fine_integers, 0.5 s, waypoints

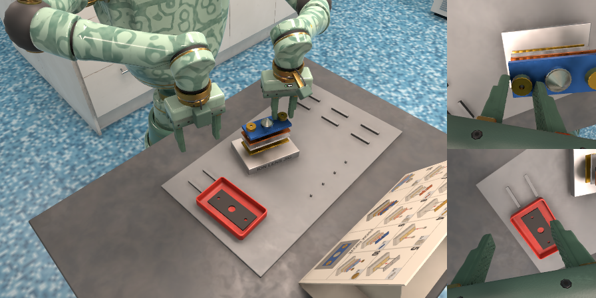R 525 -182 1070, 0 1 -100, 12 99 1, 70. L 518 61 1014, 0 1 -100, -47 -88 -1, 30. Base. Camera 1038 -434 1668, -57 35 -74, 54 84 -2
52547,-18191,107019,1959,31325,117,6955,51811,6054,101363,-30414,7517,-10,3001,0,0,0

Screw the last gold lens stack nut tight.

52605,-18226,106951,1963,31328,124,6955,51747,6062,101403,-29384,-10885,-92,3001,27,-57,-8
